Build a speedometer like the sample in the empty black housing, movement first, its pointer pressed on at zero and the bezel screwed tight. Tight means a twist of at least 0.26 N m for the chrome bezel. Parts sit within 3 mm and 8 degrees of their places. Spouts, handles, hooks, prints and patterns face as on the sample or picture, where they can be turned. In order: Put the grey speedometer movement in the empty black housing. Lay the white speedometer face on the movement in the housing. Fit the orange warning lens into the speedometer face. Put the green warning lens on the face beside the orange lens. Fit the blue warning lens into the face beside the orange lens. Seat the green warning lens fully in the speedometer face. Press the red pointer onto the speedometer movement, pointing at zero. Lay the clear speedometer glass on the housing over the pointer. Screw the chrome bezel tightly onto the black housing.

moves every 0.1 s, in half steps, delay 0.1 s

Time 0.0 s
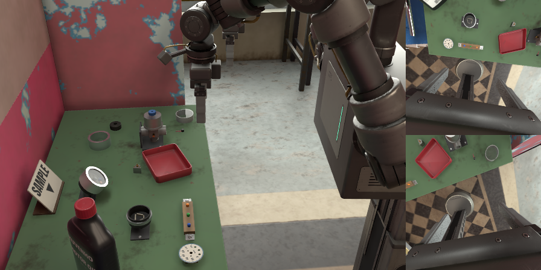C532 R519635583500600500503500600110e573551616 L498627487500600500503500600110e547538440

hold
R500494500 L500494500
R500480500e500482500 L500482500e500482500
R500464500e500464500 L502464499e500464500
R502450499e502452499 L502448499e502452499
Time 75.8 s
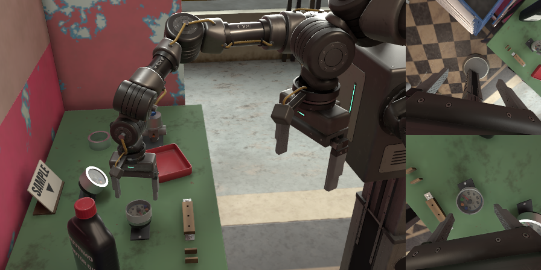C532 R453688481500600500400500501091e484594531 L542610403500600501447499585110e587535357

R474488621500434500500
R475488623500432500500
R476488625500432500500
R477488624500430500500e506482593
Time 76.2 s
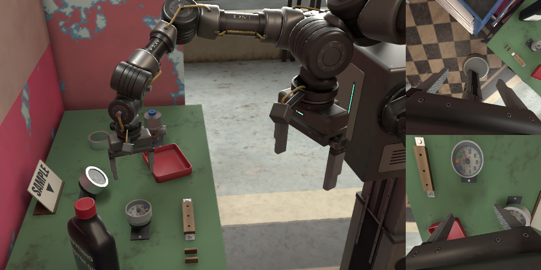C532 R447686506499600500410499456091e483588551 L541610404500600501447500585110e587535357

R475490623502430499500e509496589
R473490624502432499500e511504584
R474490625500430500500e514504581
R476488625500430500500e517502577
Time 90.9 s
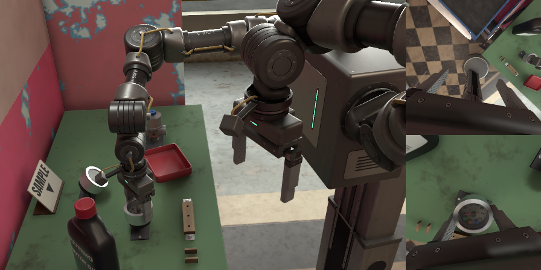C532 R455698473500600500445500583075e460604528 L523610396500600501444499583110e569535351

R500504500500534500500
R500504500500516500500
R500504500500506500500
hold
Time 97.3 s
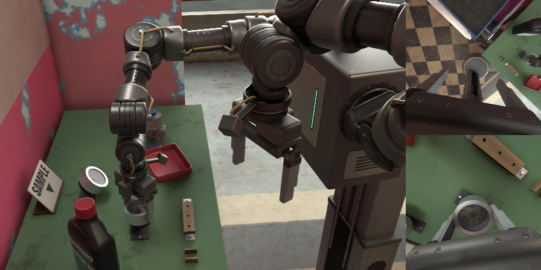C532 R455699473500600500570500428075e460603527 L522610396500600501444500583110e569535351

R498500501500618500500e500504500
R498500501500620500500
R498500501500618500500e498492496
R498500501500618500500 Le501504502
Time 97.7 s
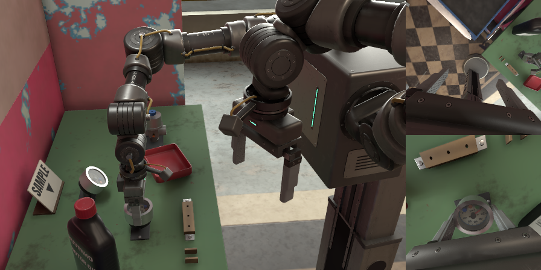C532 R455699473500600500483500401075e460606528 L523610396500600501444499583110e569535351

R498500501501618502500e502494499
R498500501500618500500e500492496
R498500501500618500500e501488497
R498500501500618500500e498490496
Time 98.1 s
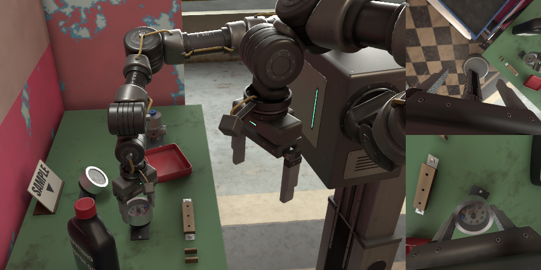C532 R455699473500600500422500437075e460605528 L522610396500600501444500583110e569535351

R498500501500616500500e499496498
R498500501500618500500
R499500503500620500500e497502499
R499500503500618500500e497498499
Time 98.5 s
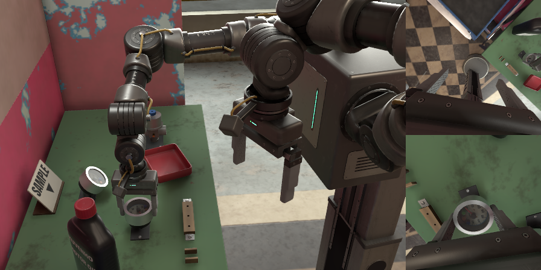C532 R455699473500600500403500525075e460605528 L522610396500600501444499583110e569535351

R501500502500614500500e500492500
R500500500500600500500
R500500500500578500500
R500500500500554500500
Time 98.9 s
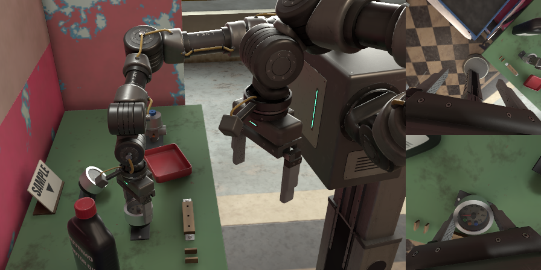C532 R454699473500600500446500584075e459606528 L522610396500600501444499583110e569535351

R500500500500534500500
R500500500500516500500
hold
hold
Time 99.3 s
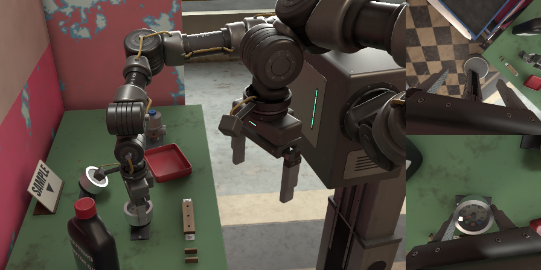C532 R454699473500600500465500594075e459607529 L522610396500600501444500583110e569535351

R500500500500498500509
R500500500500490500500
R500500500500454500500e499484492
R500500500500414500500
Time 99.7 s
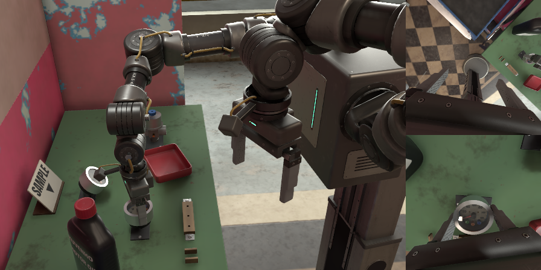C532 R454699473500600500460500592082e459607529 L522610396500600501444500583110e569535351

R501498502500392500500
R501498502500386500500e501472491
R500500500500386500500
R500500500500386500500
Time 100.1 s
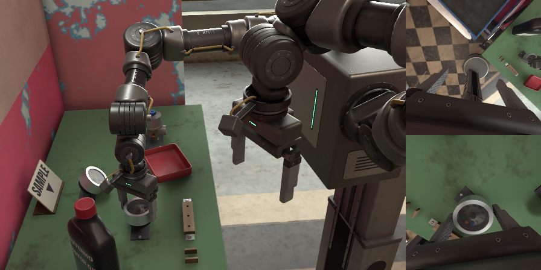C532 R454699473500600500409500541084e460602527 L522610396500600501444500583110e569535351

R500500500500388500500e504472488
R500498500500388500500
R500500500500388500500
R500498500501386502500e505470485
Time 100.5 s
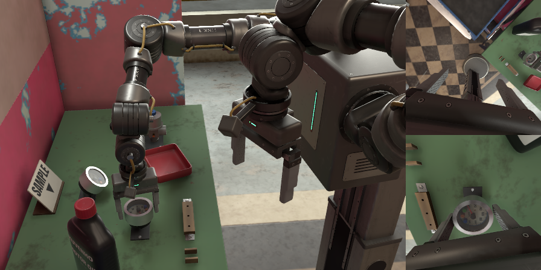C532 R454699473500600500411500455084e461596524 L522610396500600501444499583110e570536352

R501500502500386500500
R500500500500386500500
R500502500500388500500e502490495
R500498500500388500500e499504503
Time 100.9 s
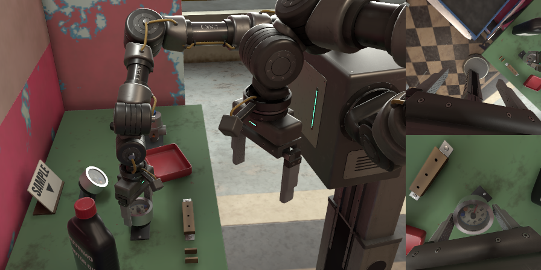C532 R454700473500600500470500405084e462591521 L522610396500600501444500583110e569535351

R501500502500386500500
R499500503500388500500e500502500
R500498500500386500500
R500500500500388500500e500502500
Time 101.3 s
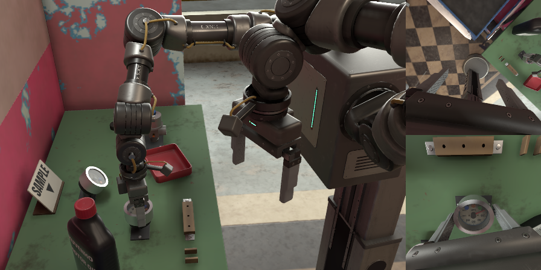C532 R454699473500600500547500412084e461591521 L522610396500600501444500583110e569535351

R500500500500386500500e499502503
R502500499500388500500e498508505
R500500500500386500500
R500500500500388500500e500500500
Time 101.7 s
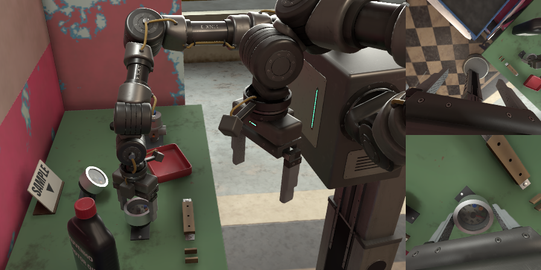C532 R454700473500600500596500471084e461591521 L522610396500600501444500583110e569535351

R500498500500386500500e499500507
R500500500500390500500
R500500500500410500500e501494497
R500500500500436500488e499500503
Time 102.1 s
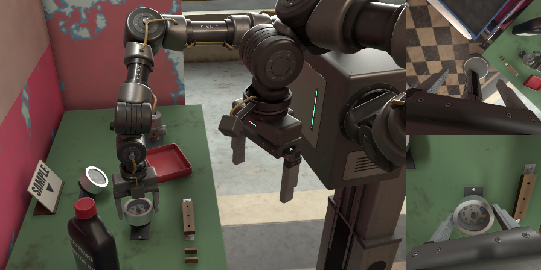C532 R454699473500600500590500543084e462591521 L522610396500600501444500583110e569535352

R500500500499464498500
hold
R500500500500498500500
hold
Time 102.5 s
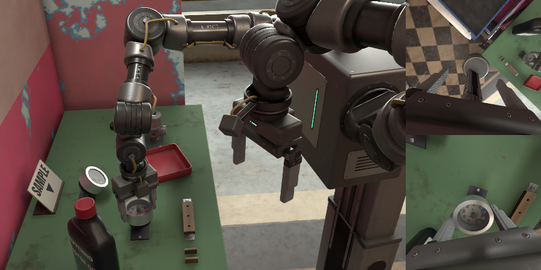C532 R455699473500600499582500557076e461591521 L523610396500600501444500583110e569535351

hold
hold
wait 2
R498500501500526500500
R498500501500558500500
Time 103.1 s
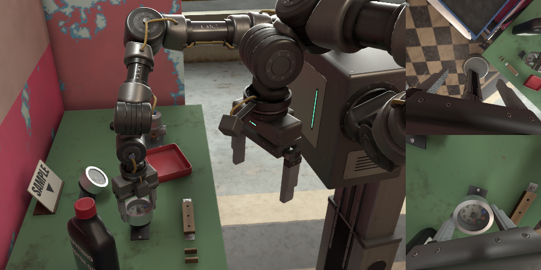C532 R455699473500600500585500552076e461592522 L522610396500600501444500583110e569535351

R498500501500588500500
R498500501500606500500
R498500501500616500500
R498500501500616500500
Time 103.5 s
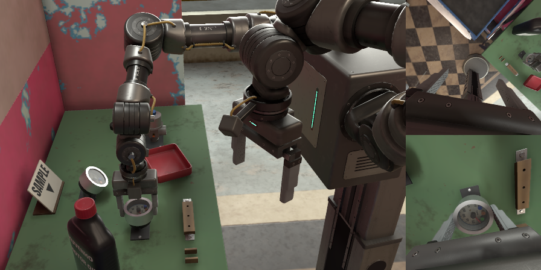C532 R455699473500600500599500486076e460597525 L522610396500600501444500583110e569535351

R500500500500598500500
R500500500500582500500
R500500500500572500500
R500500500500570500500
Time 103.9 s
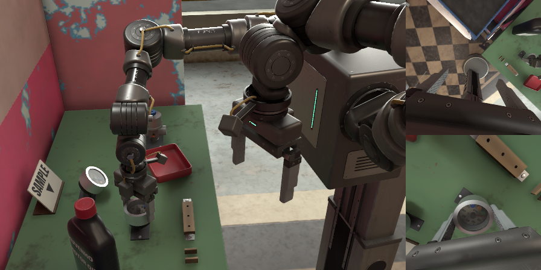C532 R455700473500600500572500431076e460601527 L522610396500600501444500583110e569535351

R498500501500570500500e497514503
R498500501500570500500
R498500501500568500500
R498500501500568500500
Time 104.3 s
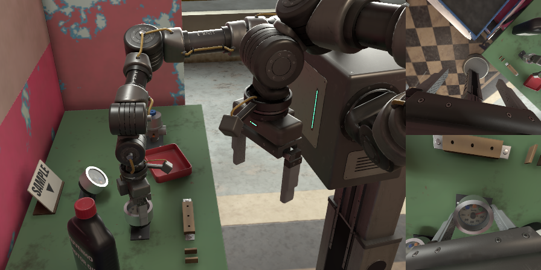C532 R455700473500600500536500407076e460604527 L523610396500600501444499583110e569535351

R500500500498568501500
R500500500498568501500e499506503
R500500500500570500500e501490497
R500500500500570500500
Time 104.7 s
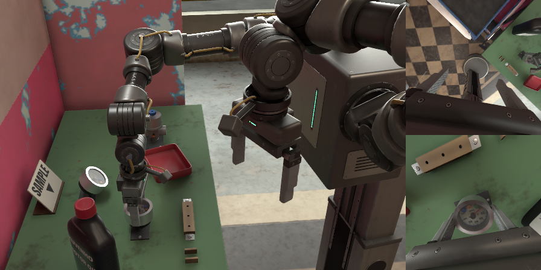C532 R455700473500600500483500401076e460606528 L522610396500600501444500583110e569535351

R498500501500570500500
R500500500500568500500e502500504
R498500501500568500500e501488497
R500500500500570500500
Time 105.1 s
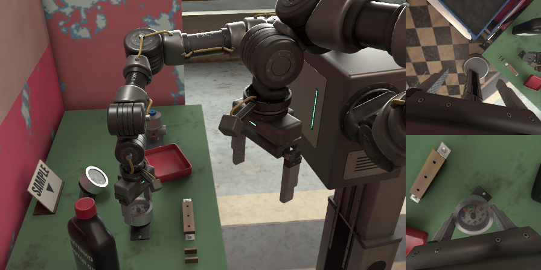C532 R455700473500600501444500417076e460606528 L522610396500600501444500583110e569535351

R500500500500570500500
R500500500500494500500
hold
hold
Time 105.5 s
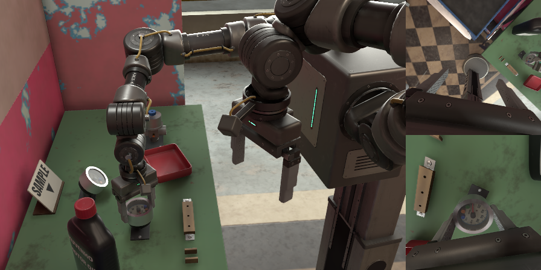C532 R454700473500600500429500429076e460606528 L522610396500600500444500583110e569535351

hold
hold
R502500499500510500500
R502500499500522500500
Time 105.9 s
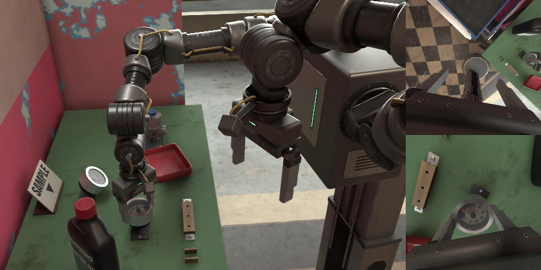C532 R454700473500600500431500428076e460606528 L522610396500600501444500583110e569535351

R501500497500530500500
R501500497500532500500e500494496
R501500497500534500500e501482491
R501500497500534500500
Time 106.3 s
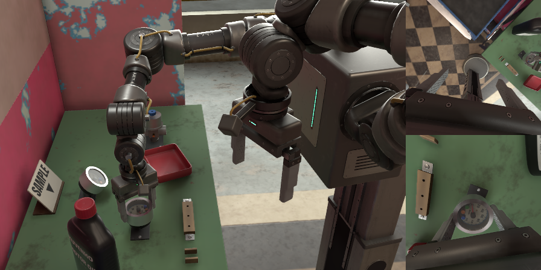C532 R454700473500600500419500442076e460606528 L522610396500600500444500583110e569535351

R500500500500524500500
hold
R498500501500510500500
hold
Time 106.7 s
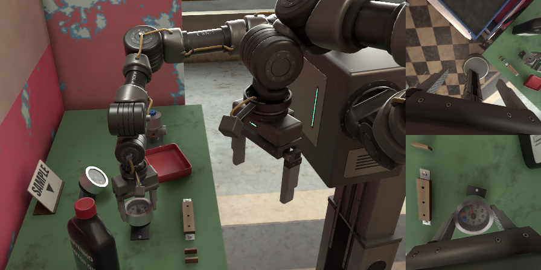C532 R455700473500600500413500450075e460605527 L522610396500600501444499583110e569534351

hold
R500500500500508500510
R500500500500508500509
hold
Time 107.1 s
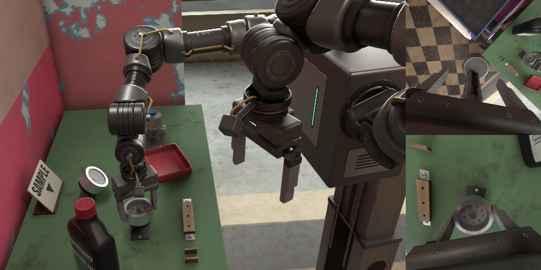C532 R454699473500600500413500451085e460605527 L522610396500600501444499583110e569534351

hold
hold
R500500500
hold
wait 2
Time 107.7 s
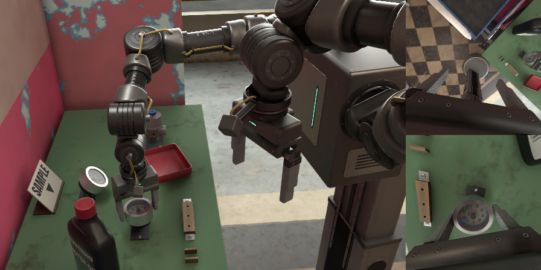C532 R454700473500600500412500453084e460605527 L522610396500600501444500583110e569534351

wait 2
R501486502500500500526
R500468500
R500446500e501448502
R502432499e502430504
